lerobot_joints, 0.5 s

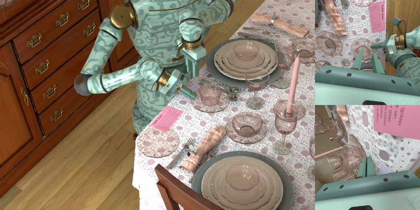R joints 62 48 -45 133 68 -66 127, 558 -83 23, 54 66 -53, -33 -42 -85, 2. L joints 134 -21 -75 29 149 -143 34, 606 -97 195, 0 0 -100, -97 -24 0, 26. Torso joints 89. Camera 1952 -614 1400, -70 19 -69, 34 94 -8
{"right_j1.pos": 62.2, "right_j2.pos": 48.0, "right_j3.pos": -45.3, "right_j4.pos": 133.5, "right_j5.pos": 67.8, "right_j6.pos": -66.5, "right_j7.pos": 126.6, "right_grip.pos": 2, "left_j1.pos": 134.1, "left_j2.pos": -21.3, "left_j3.pos": -74.7, "left_j4.pos": 29.2, "left_j5.pos": 149.3, "left_j6.pos": -143.1, "left_j7.pos": 34.0, "left_grip.pos": 24, "t1.pos": 89.1}

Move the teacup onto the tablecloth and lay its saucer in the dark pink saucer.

{"right_j1.pos": 61.1, "right_j2.pos": 48.6, "right_j3.pos": -43.9, "right_j4.pos": 134.4, "right_j5.pos": 66.6, "right_j6.pos": -64.0, "right_j7.pos": 125.9, "right_grip.pos": 0, "left_j1.pos": 134.0, "left_j2.pos": -21.2, "left_j3.pos": -74.8, "left_j4.pos": 29.4, "left_j5.pos": 149.4, "left_j6.pos": -143.0, "left_j7.pos": 34.0, "left_grip.pos": 24, "t1.pos": 89.3}
